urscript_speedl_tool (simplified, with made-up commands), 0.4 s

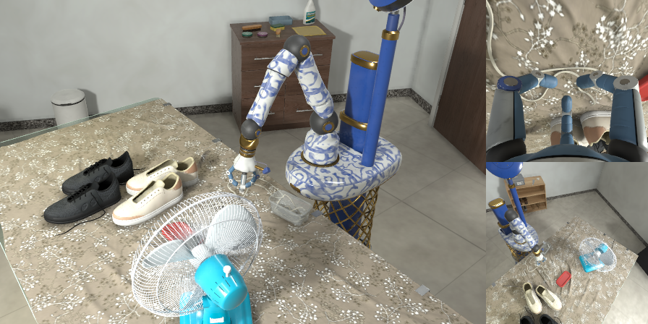R -4 1079 1454, -14 99 -8, -86 -16 -48, 33, tips 0 -25 133, 21 12 132, -21 12 133. Camera 1154, 0 55 83, 100 0 0

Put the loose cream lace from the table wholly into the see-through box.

speedl(in_tool([-0.010, -0.001, 0.096, 0.28, 0.00, 0.00]), a=5)
rq_move(196)
set_thumb([0.000, 0.000, 0.000])
set_index([0.000, 0.000, 0.000])
set_middle([0.000, 0.000, 0.000])
